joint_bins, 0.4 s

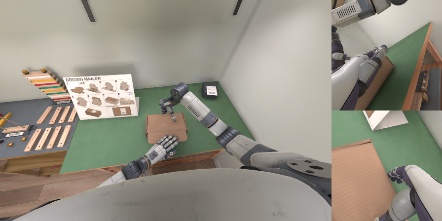R joints 31 18 -37 94 38 -91 11, 504 -88 98, -38 -8 -92, 79 49 -37, 96, tips 16 -12 123, 21 106 124, 4 106 125, -12 107 121, -28 104 102. L joints -6 34 -57 112 3 -9 10, 299 -45 37, 29 -48 -83, -43 71 -56, 30, tips 55 -104 75, 27 -144 96, 4 -154 102, -18 -145 97, -40 -122 87. Torso joints 773. Base. Head -9 54. Camera 122 -11 705, 58 -9 -81, -15 -99 0

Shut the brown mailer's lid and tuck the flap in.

114 138 135 139 135 155 109 255 128 128 128 128 122 130 128 128 128 128 128 128 128 128 128 128 128 128 128 128 128 128 79 128 128 128 128 128 128 128 128 128 128 128 128 128 125 123 128 128 128 128 128 128
